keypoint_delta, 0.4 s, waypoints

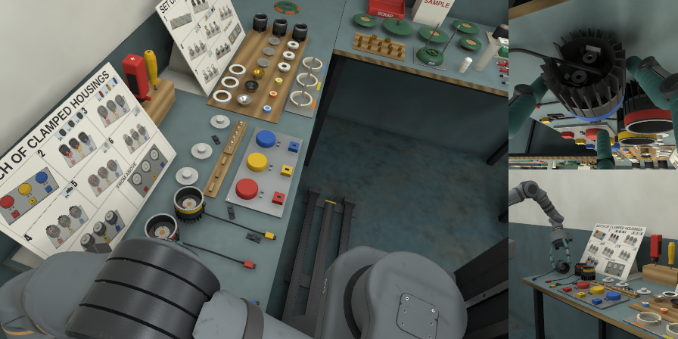R -108 673 259, 36 81 47, -91 42 -3, 93. Base. Camera 1521, 8 78 62, 99 -10 0

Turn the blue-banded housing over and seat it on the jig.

R480531465510404550548445574 B500500500
